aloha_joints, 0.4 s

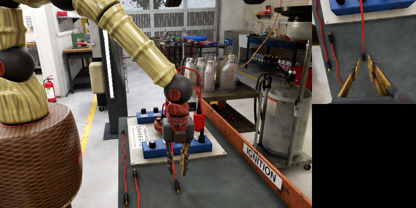R joints 19 5 77 54 8 46 63, 565 -154 83, -1 10 -99, 100 4 0, 26. Torso joints 341. Base. Camera 479 -814 548, 3 94 -34, 100 -5 -4
[0.332, 0.090, 1.346, 0.948, 0.137, 0.796, 1.103, 0.19, 0.341, 0.000, 0.000, 0.000]

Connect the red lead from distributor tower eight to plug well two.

[0.335, 0.157, 1.352, 0.924, 0.166, 0.759, 1.057, 0.20, 0.341, 0.000, 0.000, 0.000]
